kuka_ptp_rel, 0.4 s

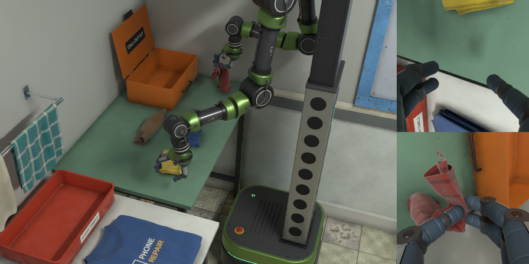R joints -1 -20 119 0 -104 10, 403 -226 169, 57 -9 -82, 81 -11 58, 0, tips 0 -7 143, 12 10 146, -12 8 145. L joints 50 0 89 -10 -98 -50, 364 510 93, 46 0 -89, -89 0 -46, 59, tips 0 38 145, 12 -37 147, -12 -38 147. Torso joints 799. Base. Camera -241 1843 1401, 27 -75 -60, -94 -35 1

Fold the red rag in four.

R: PTP_REL {A1 -6.19, A2 3.22, A3 -5.86, A4 1.89, A5 -0.52, A6 6.39}
R: SET_thumb({thumb_x 0.0, thumb_y 1.7, thumb_z -0.7})
R: SET_index({index_x 0.0, index_y -1.5, index_z 0.1})
L: GRIP(59.1)
